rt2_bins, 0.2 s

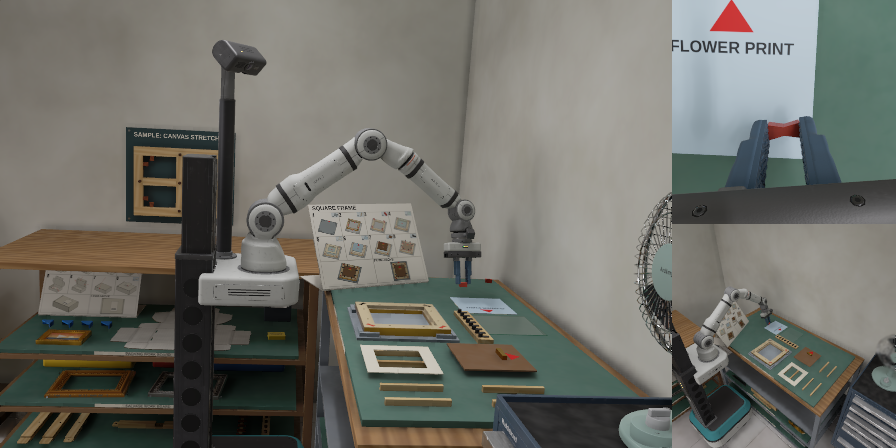R 697 -56 85, 3 -25 -97, -100 -9 -1, 23. Base. Camera 60 -1975 567, 11 98 -16, 99 -10 5

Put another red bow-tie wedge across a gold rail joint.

0 96 97 128 128 128 80 221 128 128 128
